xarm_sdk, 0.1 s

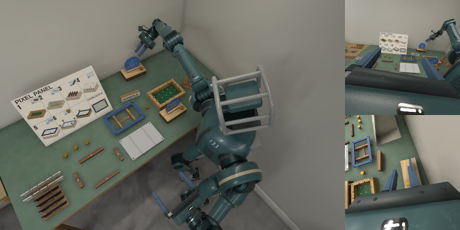R 331 -687 200, 67 23 -71, 33 -94 0, 28. L 356 198 393, 42 -90 -7, -90 -41 -13, 110. Base. Camera 448 367 1157, -19 -50 -85, -97 24 8
right.set_servo_cartesian([331.1, -686.5, 200.2, 179.9, -45.0, 19.3])
right.set_gripper_position(218)
left.set_servo_cartesian([355.9, 197.9, 393.4, -117.5, -81.3, -127.6])
left.set_gripper_position(850)
base.move(0.0, 0.0, 0.0)

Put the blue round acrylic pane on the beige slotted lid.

right.set_servo_cartesian([293.2, -673.1, 216.2, 180.0, -44.9, 19.8])
left.set_servo_cartesian([355.8, 198.2, 393.5, -117.5, -81.3, -127.6])
